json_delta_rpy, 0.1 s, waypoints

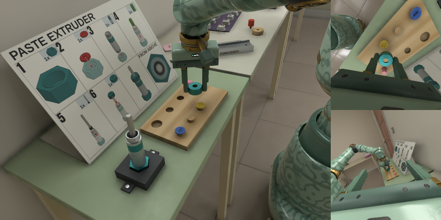R 400 -96 328, 36 93 -7, 92 -37 -16, 110. L 479 292 73, 1 0 -100, 94 34 1, 39. Base. Camera 316 859 478, 32 -71 -63, -94 -34 -9

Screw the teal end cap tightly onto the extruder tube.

{"right": {"position": {"x": -0.1, "y": 0.2, "z": 0.1}}, "left": {"position": {"x": 5.1, "y": 19.6, "z": 16.3}, "rotation": {"roll": 0.1, "pitch": 0.0, "yaw": 5.6}, "grip": 0.31}, "base": {"forward": 0.1, "left": -0.1, "turn_left": 0.0}}
